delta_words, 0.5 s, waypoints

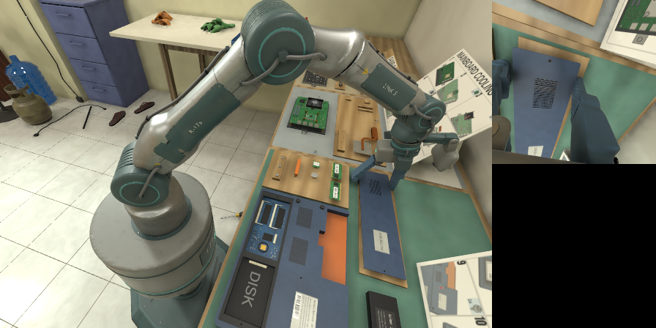R 438 522 431, 19 98 -7, 93 -20 -30, 90. Base. Camera 1360, 1 72 70, 100 -2 0

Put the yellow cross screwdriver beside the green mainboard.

R away 1 tipaway 0 close 12 B500500500
